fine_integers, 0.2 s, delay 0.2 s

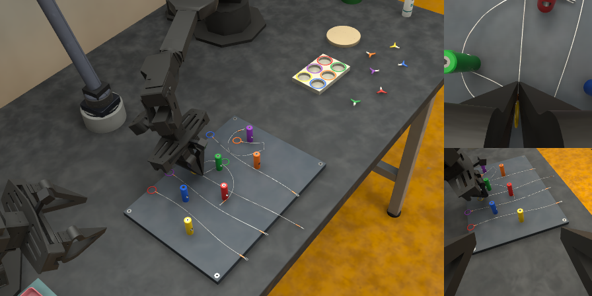R 306 -329 193, 30 76 -58, 91 -40 -6, 66. L 307 -58 24, 27 8 -96, -2 -100 -9, 1. Camera 759 -598 819, -40 56 -72, 85 52 -7
30618,-32917,19284,-20279,-12749,-9885,6600,30736,-5755,2363,-30260,473,-4094,75

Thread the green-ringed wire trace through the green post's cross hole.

30640,-32897,19276,-20281,-12740,-9909,6600,27559,-6017,1628,-30211,1207,-3904,0
